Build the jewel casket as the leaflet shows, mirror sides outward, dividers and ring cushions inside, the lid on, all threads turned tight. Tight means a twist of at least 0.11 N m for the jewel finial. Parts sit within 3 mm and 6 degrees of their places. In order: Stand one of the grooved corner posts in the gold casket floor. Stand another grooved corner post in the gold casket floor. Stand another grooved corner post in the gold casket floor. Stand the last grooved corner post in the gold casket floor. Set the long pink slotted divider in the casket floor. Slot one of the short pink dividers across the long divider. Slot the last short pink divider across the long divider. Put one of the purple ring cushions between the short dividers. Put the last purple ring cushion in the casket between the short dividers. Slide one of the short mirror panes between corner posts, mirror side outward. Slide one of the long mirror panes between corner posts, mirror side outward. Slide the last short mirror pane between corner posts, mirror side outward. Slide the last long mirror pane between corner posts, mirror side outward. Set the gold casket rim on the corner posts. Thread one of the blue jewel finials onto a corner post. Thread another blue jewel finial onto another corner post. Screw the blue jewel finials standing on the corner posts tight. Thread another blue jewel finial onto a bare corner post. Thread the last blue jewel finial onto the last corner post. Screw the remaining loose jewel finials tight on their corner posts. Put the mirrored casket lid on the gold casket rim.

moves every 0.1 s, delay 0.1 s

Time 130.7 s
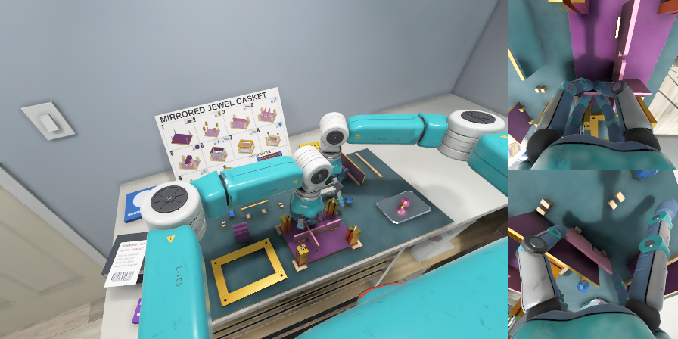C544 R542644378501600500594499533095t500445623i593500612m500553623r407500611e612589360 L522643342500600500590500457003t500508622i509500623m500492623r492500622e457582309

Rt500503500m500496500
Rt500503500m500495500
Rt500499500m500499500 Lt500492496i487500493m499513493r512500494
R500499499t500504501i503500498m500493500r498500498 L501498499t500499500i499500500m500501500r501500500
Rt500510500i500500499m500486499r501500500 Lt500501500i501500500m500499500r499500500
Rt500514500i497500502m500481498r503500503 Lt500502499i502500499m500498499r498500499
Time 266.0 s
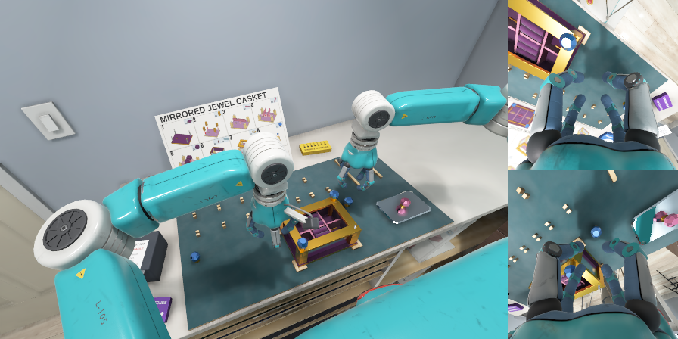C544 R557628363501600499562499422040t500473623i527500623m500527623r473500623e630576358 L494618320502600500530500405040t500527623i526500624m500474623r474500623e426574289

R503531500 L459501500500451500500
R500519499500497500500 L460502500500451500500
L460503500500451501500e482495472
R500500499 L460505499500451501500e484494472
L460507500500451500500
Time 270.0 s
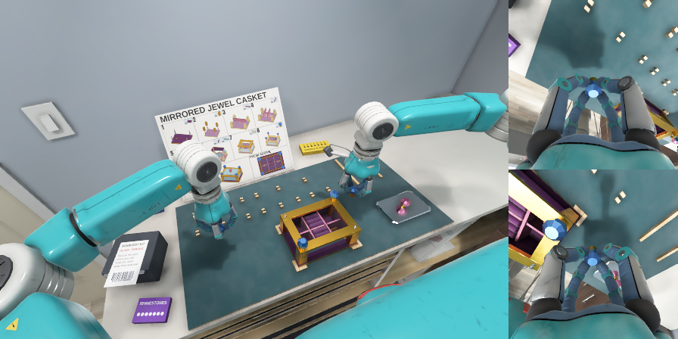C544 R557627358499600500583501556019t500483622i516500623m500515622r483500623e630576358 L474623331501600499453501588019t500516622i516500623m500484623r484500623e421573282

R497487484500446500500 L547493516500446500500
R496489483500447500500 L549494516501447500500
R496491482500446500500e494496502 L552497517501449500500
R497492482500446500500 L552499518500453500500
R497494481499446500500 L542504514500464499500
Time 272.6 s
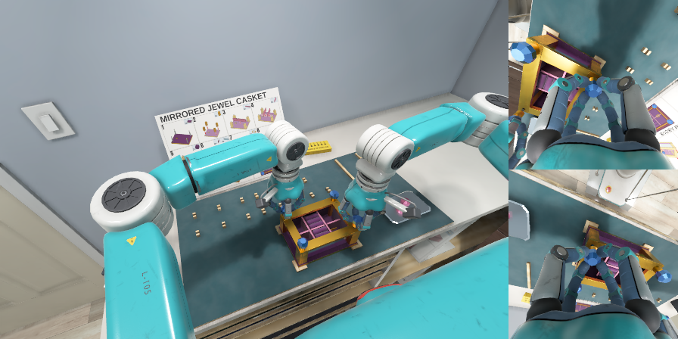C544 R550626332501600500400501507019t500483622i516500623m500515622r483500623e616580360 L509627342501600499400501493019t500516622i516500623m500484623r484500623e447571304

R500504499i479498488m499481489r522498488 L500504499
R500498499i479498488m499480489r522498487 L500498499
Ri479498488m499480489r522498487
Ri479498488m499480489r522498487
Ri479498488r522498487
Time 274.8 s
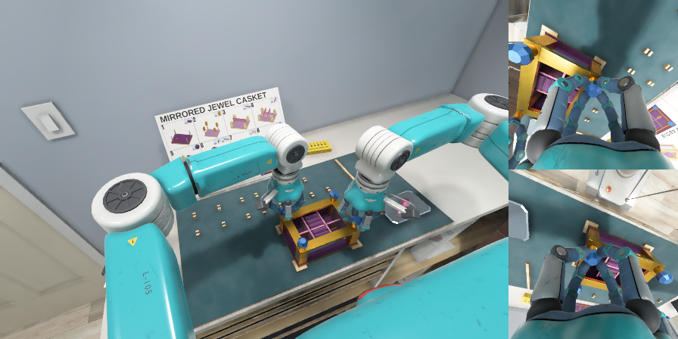C544 R550626333501600500400501507019t500483622i516500622m500515622r483500623e616580360 L509628342501600499400501493019t500516622i516500623m500484623r484500623e447572304

R500499498i479497488m499480489r522497487
R500499497i479497488m499480489r522497487
R501499498i479497488m499480489r522497487
Ri479497489m499480489r522497488
R502499499i479497488m499480489r522497487
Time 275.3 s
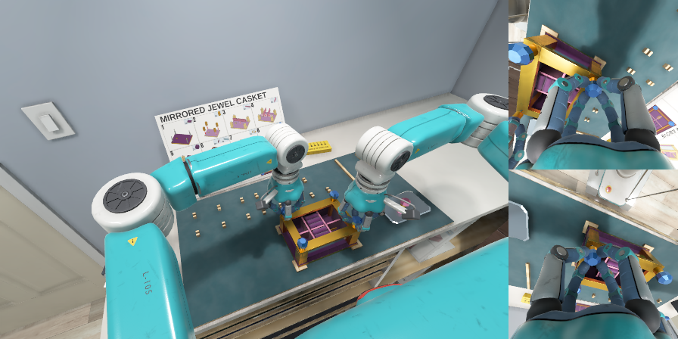C544 R550626332501600500400501507019t500483622i516500623m500516622r483500623e616580360 L509628342501600499400501493019t500516622i516500623m500484623r484500623e447572304

R502499500i479497488m499480489r522497487
R501499501i479497488m499480489r522497488
R499499502i479497488m499480489r522497488
Ri479497488m499480489r522497487
R499499499i479497488m499481489r522497487
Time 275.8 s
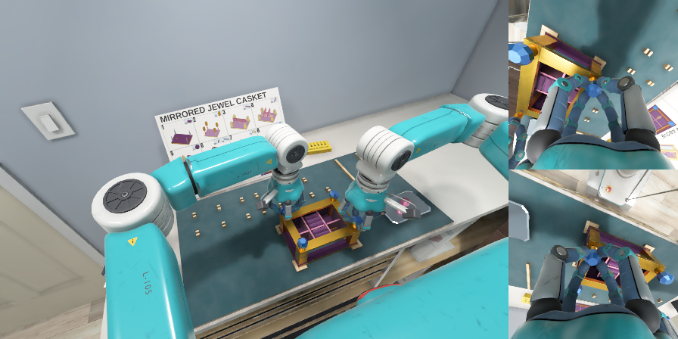C544 R551626333501600500400501507019t500483622i516500623m500516622r484500623e617580360 L509628342501600499400501493019t500516622i516500623m500484623r484500623e447572304

Ri479497488m499481489r522497487
R500500498i479497488m499481489r522497487
Ri479496488m499481489r522497487
Ri479496488m499481489r522497487
Ri479496488m499481489r522497487
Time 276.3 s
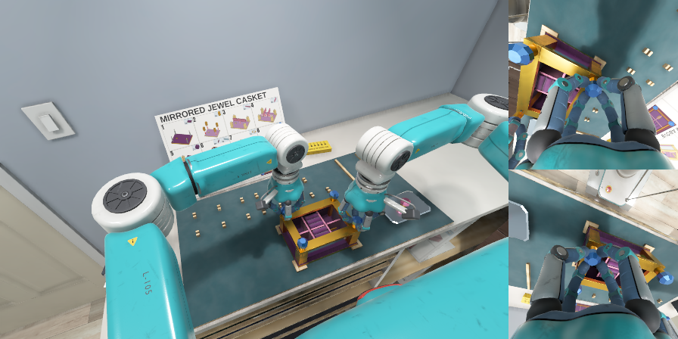C544 R550626332501600500400501507019t500483622i516500623m500516622r484500623e616580360 L509628342501600499400501493019t500516622i516500623m500484623r484500623e447572304

Ri479496488m499481489r522496487
Ri479496488m499481489r522496487
R500500499i479496488m499481489r522496487
R501502499i479496488m499481489r522496487
R501504499i479496488m499481489r522496487
R500505499i479496488m499481489r522496487
R500499499i479496488m499481489r522496488
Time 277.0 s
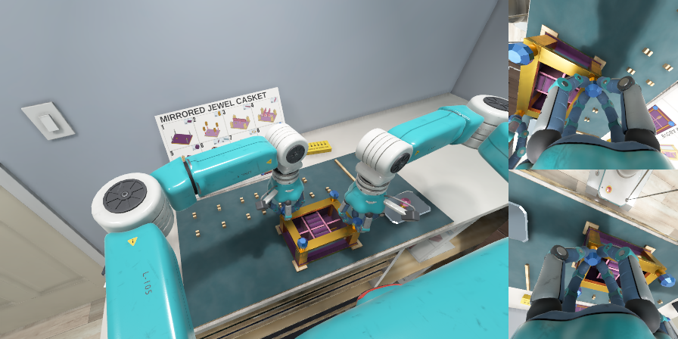C544 R551627332500600500400500507019t500483622i516500623m500515622r484500622e616581360 L509628342501600499400501493019t500516622i516500623m500484623r484500623e447572304

Ri479496489m499481490r522496488
Ri479496489m499481490r522496488
Ri479496488m499481489r522496487
Ri479496488m499481489r522496487
Ri479496488m499481489r522496487
Ri479496488m499481489r522496487
R499499500i479496488m499481489r522496487
R498499500i479496488m499481489r522496487
Ri479496488m499481489r522496487
R498499499i479496488m499482490r522496488
Ri479496488m499482490r522496488
R499499498i479496488m499482490r522496487
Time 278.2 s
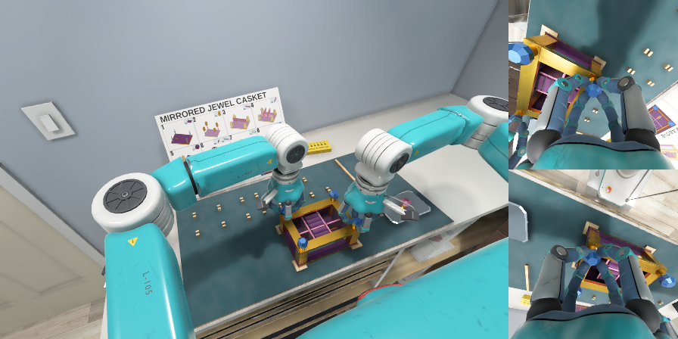C544 R551627332501600500400501507019t500483622i516500623m500515622r483500623e616581360 L509628342501600499400501493019t500516622i516500623m500484623r484500623e447572304

Ri479496488m499482490r522496487
R500500498i479496489m499482490r522496488
R501500498i479496489m499482490r522496488
R501500499i480496489m499482490r522496488
R501500500t500516491i480496488m499482490r522496487
R500500501i479496488m499482490r522496487
R499500501i479496488m499482490r522496487
R498500500t500515492i479496488m499482490r522496487
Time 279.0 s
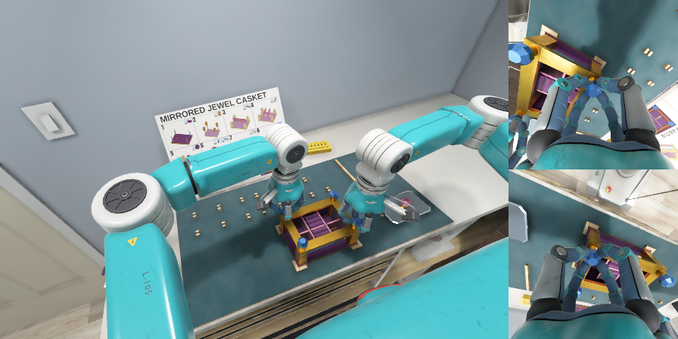C544 R551627332501600500400501507019t500483622i516500623m500515622r484500622e617581360 L509628342501600499400501493019t500516622i516500623m500484623r484500623e447572304

Ri479496488m499482490r522496488 Li477501486m500522487r523501486
R499500499i479496488m499482490r522496488
Ri479496488m499482490r522496487
Ri479496488m499482490r522496488
Ri479496488m499482490r522496487
Ri479496488m499482490r522496487
Ri479495488m499482490r522496487
R500500499i479495488m499482490r522496487
R502501499i479495488m499482490r522495487
R502502499i479495488m499482490r522495487
R502503499t500516491i479495488m499482490r522495488
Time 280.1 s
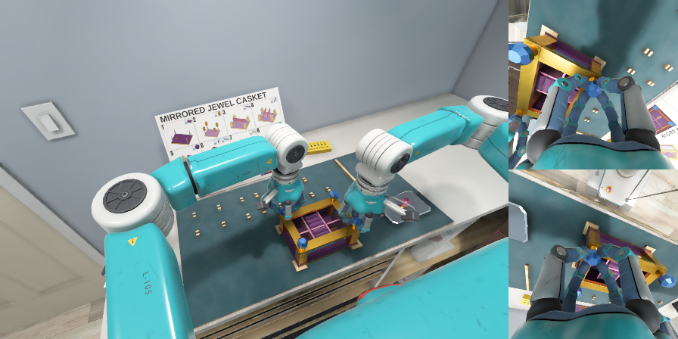C544 R551627332500600500400500507019t500483622i516500623m500516622r484500622e617581360 L509628342501600499400501493019t500516622i516500623m500484623r484500623e447572304

R501499499i479495488m499482490r522495488
Rt500515492i479495489m499482491r522495488
R501499499t500516491i479495488m499482490r522495487
Ri479495488m499482490r522495487
Ri479495488m499482490r522496487
Ri479495488m499482490r522496487
R501499499500513500500i479495488m499482490r522496487 L500499499500513500500
R502499499500535500500i479495488m499482490r522496487 L500499499500535500500
R502499499500551500500i479495488m499482490r522496487 L500499499500551500500
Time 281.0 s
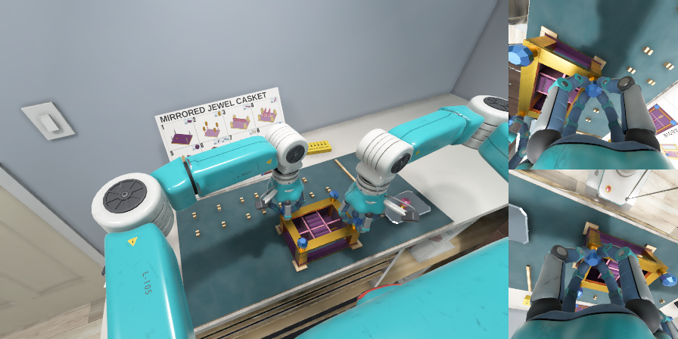C544 R551627332500600500402500521019t500483622i516500623m500516622r483500623e617581360 L509628342501600499400501507019t500516622i516500623m500484623r484500623e447572304

R501499499500556499500i479495488m498481490r522496487 L500499499500556500500
R501499499500557499500i479495488m498481490r522496487 L500499499500557500500
R501499499500557500500i479495488m498481490r522496487 L500499499500557500500
R502499499500558500500i479495488m498481490r522496487 L501499499500557500500
R501499499500558500500i479496488m498481490r522496487e502494500 L501499499500557500500
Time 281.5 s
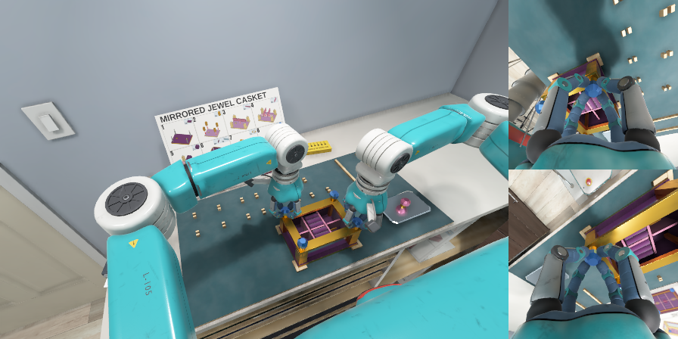C544 R551627332500600500478500598019t500483622i516500623m500516622r484500622e617580360 L508628342500600499465501594019t500516622i516500623m500484623r484500623e447574304

R501499498500557500500i479496488m498481490r522496487 L500499499500557499500i477501486r523501486
R501499498500557500500t500515492i479496488m498481490r522496487 L501498499500557499500i477501486r523501486
R501499498500557500500i479496488m499481490r522496487 L501499499500557500500i477501486r523501486
R501499498500557500500i479496488m499481490r522496487 L501499499500557500500i477501486r523501486
R501499499500557500500i479496488m499481490r522496488 L501498499500557499500i477501486r523501486
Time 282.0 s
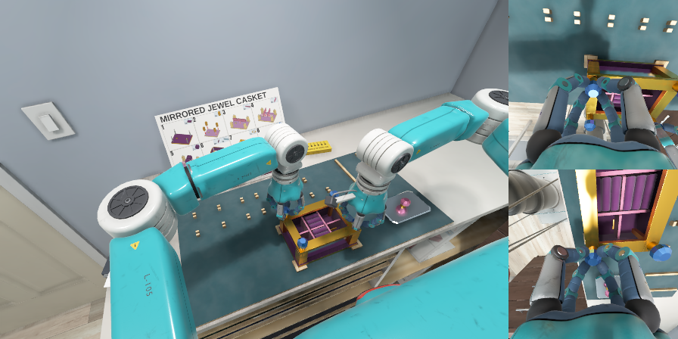C544 R551627332500600500567500574019t500483622i516500623m500516622r484500622e617577360 L508628342500600499556501583019t500516622i516500623m500484623r484500623e447576304

R501499499500557500500i479496488m499481490r522496488e500493499 L501499499500557499500i477501486r523501486
R501499498500557500500i479495488m499481490r522496487 L501499499501557500500i477501486r523501486
R501499499500557500500i479495488m499482490r522496487 L501498499501557500500i477501486r523501486
R501499499500557500500i479495488m499482490r522496487 L501498499500557499500i477501486r523501486
R500499499500557500500t500515492i479495488m498482490r522496487 L501499499499557499500i477501486r523501486
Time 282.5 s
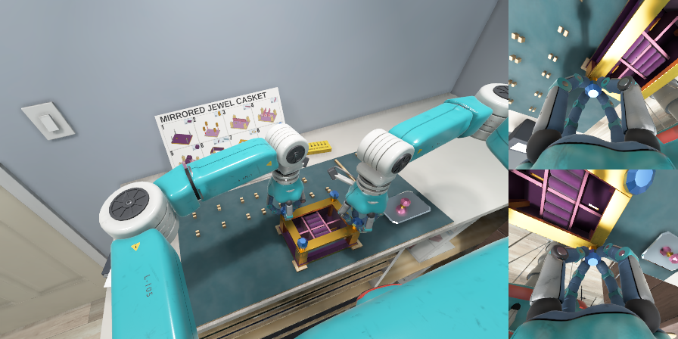C544 R551627332500600500598500478019t500483622i516500623m500516622r484500623e618574359 L508628342501600499600499492019t500516622i516500623m500484623r484500623e447578304

R500499499500557500500i479495488m498482490r522496487 L501499499500557500500i477501486r523501486
R501499499500557500500t500516491i479495488m498482490r522496487e500493499 L501498499500557500500i477501486r523501486
R501499499500557500500i479495488m498482490r522496487 L501498499500557500500i477501486r523501486
R501499499500557500500i479495488m498482490r522495487 L501499499500557499500i477501486r523501486
R501499499500557500500t500515492i479495488m498482490r522495488 L501498499500557499500i477501486r523501486
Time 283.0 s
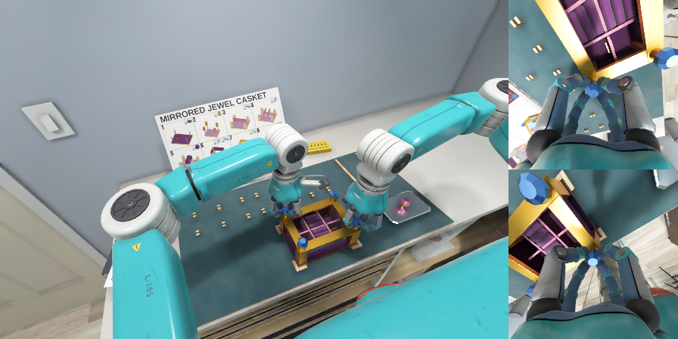C544 R551627332500600500529500404019t500483622i516500623m500516622r483500623e618571359 L508628342500600499543499410019t500516622i516500623m500484623r484500623e447579304

R501499499500557499500i479495488m498482490r522495488 L501498499500557500500i477501486r523501486
R501499499500557499500t500508496i489497495m499490496r512497495 L501498499500557500500t500493496i488501494m500512494r512501494
R501499499500557500500t500500499i499500500m500499500r501500500e501493499 L500498499500557500500t500499500i499500500m500501500r501500500
R501499500500544500500t500498500i501500500m500501500r499500500 L500498499500544500500t500501500i501500500m500499500r499500500
R501499500500522500500t500497500i503500500m500503500r498500500 L500499499500522500500t500503500i502500500m500498500r498500500
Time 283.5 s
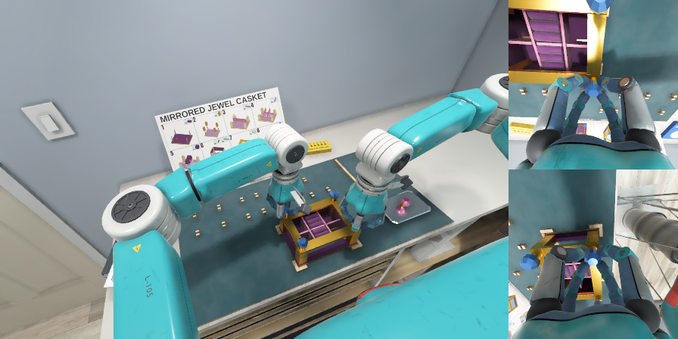C544 R551627332500600500433500426022t500482622i517500623m500517623r482500623e618569359 L508628342501600499444500417022t500518623i517500624m500483623r483500623e447579304

Rt500497500i504500499m500503499r497500499 Lt500504499i503500499m500497499r497500499
Rt500495501i508500500m500507500r494500500 Lt500507500i508500499m500492499r492500499
R500499499500487500500t500495501m500507500r494500500 L501498499500487500500r493500500
R500498499500465500500 L501498499500465500500
R500498499500449500500m500502500 L500498499500449500500
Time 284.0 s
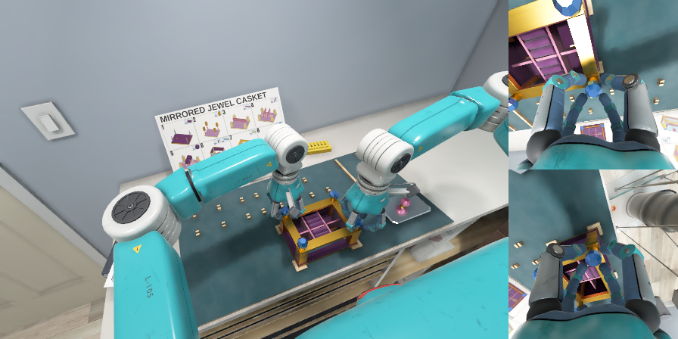C544 R551627332501600500435500424035t500476623i524500623m500524623r476500623e618569359 L509628342501600499447500415036t500525623i524500623m500476623r476500623e447579304

R500499499500444500500t500499500m500501500 L500499499500444501500i501500500
R500499499500443500500t500499500 L500499499500443501500
R500499499500443501500e500502500 L501498499500443500500
R501499499500443501500 L500498500500443500500
R501498499501443500500 L500498499500443500500
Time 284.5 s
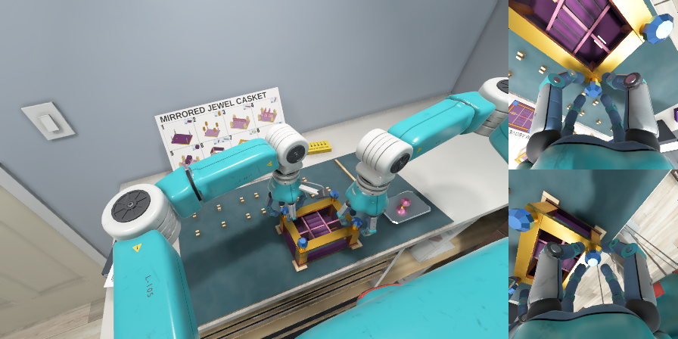C544 R551627332500600500533500405038t500474623i526500623m500526623r475500623e618572359 L509628342501600499546498411038t500525623i526500623m500474623r474500623e447578304

R500499499500443500500 L500499499500443501500
R500499499500443500500 L500499499500443501500
R500499499500443500500 L501499499501443500500
R501498499500443500500 L501498499501443500500
R500498499500444500500 L500498499500443500500
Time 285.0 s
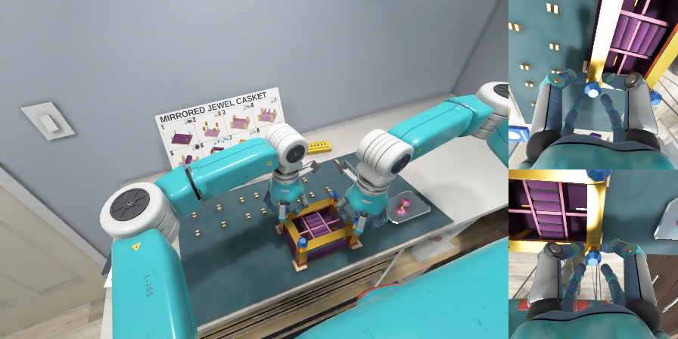C544 R551627332501600500598499482038t500474623i526500623m500526623r475500623e617575359 L509628342501600499600499496038t500525623i526500623m500474623r474500623e447577304

R500499499500443500500 L500499499500443500500
R500499499500443500500 L500499499500443501500
R501499499500443500500 L500498499500443501500
R501499499500443500500 L501498500500444500500
R500499499500443500500e502502501 L500498500500444500500
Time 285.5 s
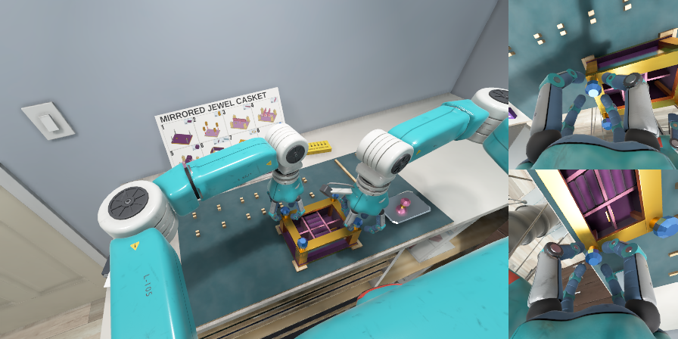C544 R551627332501600501564499577038t500474623i526500623m500526623r475500623e617578360 L509628342501600499553501585038t500525623i526500623m500474623r474500623e447576304

R500498499499443500500 L500498499500443500500
R500498499499443500500 L500498499500443501500
R500499499500443500500 L501499499500443501500
R501499500500443500500 L501499499500443500500
R501499500500443500500t500505500i495500500m500496500r505500500 L500498499500443500500t500496500i496500500m500504500r505500500
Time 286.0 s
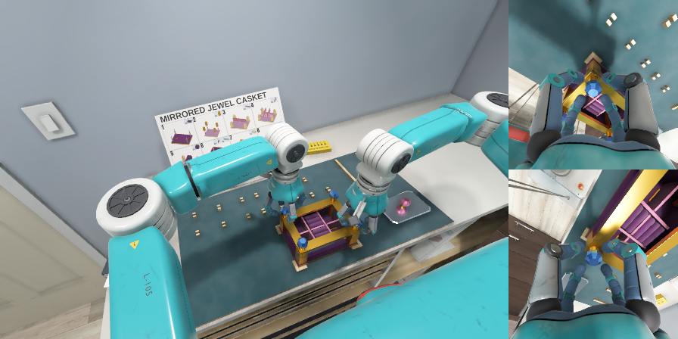C544 R551627332501600500465500594038t500474623i526500623m500526623r475500623e617580360 L509628342501600499452501588038t500525623i526500623m500474623r474500623e447575304

R500498499500444500500 L500498499500443500500
R500498499500443500500t500505500i495500500m500496500r505500500 L500498499500443501500t500496500i496500500r505500500
R500499499500443500500t500505500i495500500m500495500r505500500e499502500 L500499499500443501500t500496500i496500500m500504500r505500500e501493501
R500499499500456500500t500505500i495500500m500495500r505500500 L500499500500456500500t500496500i496500500m500504500r505500500
R500499499500478500500t500505500i495500500m500495500r505500500 L501498500500478500500t500496500i496500500r505500500
